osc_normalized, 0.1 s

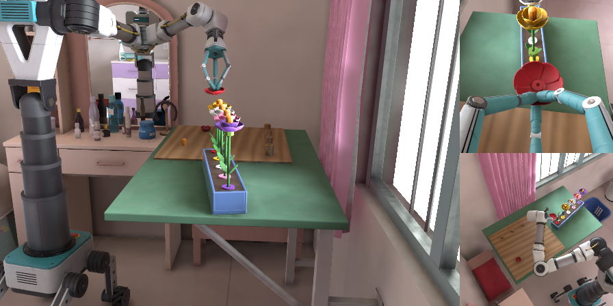R 121 -647 1041, -62 -17 -77, 13 94 -32, 2, tips 0 -5 199, 5 3 200, -10 5 199. Base. Camera -1352 -1036 1253, 94 21 -28, 23 -97 2

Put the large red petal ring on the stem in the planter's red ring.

[-0.055, -0.017, -0.001, 0.007, 0.009, 0.028, 1.00, 0.000, 0.000, 0.000, 0.000, 0.000, 0.000, 0.000, 0.000, 0.000, 0.000, 0.000, 0.000]
